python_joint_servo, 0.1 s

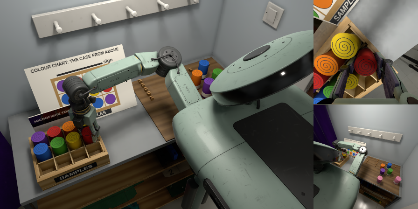R joints 7 112 -82 104 -67 92 144, 531 356 885, 0 0 -100, -69 -72 0, 49. Torso joints 545. Base. Camera -128 406 1709, 60 -32 -73, -45 -89 2
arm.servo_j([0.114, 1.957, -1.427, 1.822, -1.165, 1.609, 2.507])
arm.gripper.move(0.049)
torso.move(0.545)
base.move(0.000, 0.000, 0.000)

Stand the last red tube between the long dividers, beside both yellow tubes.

arm.gripper.move(0.064)
